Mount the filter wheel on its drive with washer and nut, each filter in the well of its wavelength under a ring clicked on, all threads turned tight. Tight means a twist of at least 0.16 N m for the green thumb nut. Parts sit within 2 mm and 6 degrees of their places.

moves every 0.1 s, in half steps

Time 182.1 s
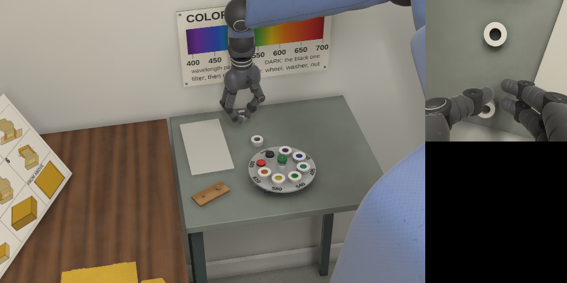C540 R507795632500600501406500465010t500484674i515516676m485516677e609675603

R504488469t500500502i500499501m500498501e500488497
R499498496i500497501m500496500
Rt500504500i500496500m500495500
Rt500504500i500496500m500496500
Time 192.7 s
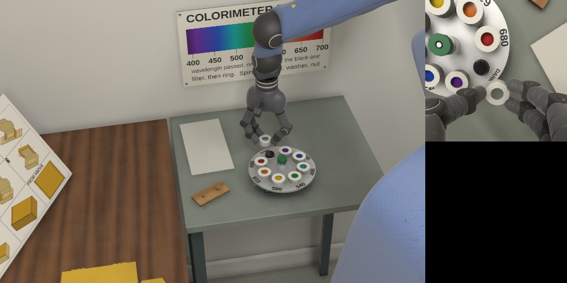C540 R522787593499600501412499548027t500474676i515524677m485523678e624665603

R512500440499522499500e500500500
R507516469497512500500e501514504
Re501512504
hold
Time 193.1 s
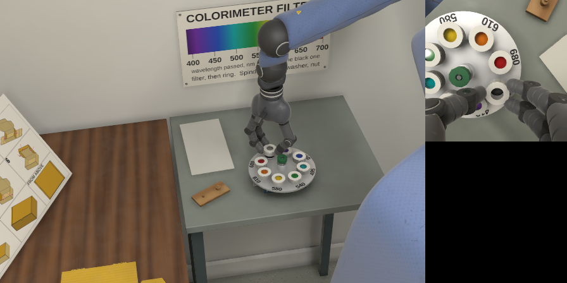C540 R524788586499600500418499557027t500474676i515524677m485523678e625665603

hold
hold
hold
R500502497
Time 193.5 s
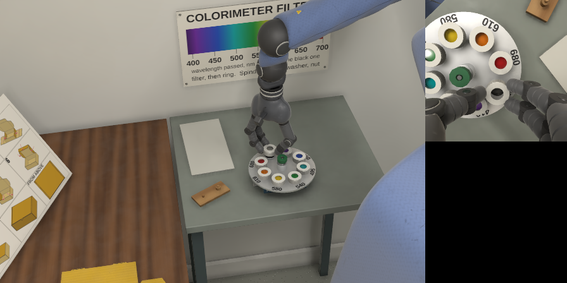C540 R524788585499600500418500557027t500474676i515524677m485523678e625665603

R499506499500498500500
R499508499
R499506499
R500506497
